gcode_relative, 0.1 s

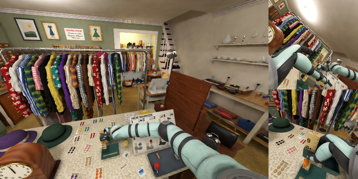R 598 -36 184, 13 54 -84, 98 -18 3, 13, tips 12 25 104, 20 51 105, 5 52 105. L 348 182 266, 21 -96 17, -92 -25 -30, 81, tips 13 10 103, 18 -89 104, 3 -89 105. Base. Camera 88 -39 777, 82 -40 -41, -43 -90 1

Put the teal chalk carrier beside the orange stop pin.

T1 G91 G1 X0.0 Y0.0 Z0.0 A0.0 B0.0 C0.0 S0.3
T1 M100 (thumb) -0.7 -4.7 2.7
T1 M100 (index) 0.3 2.2 1.2
T1 M100 (middle) 0.2 2.1 1.0
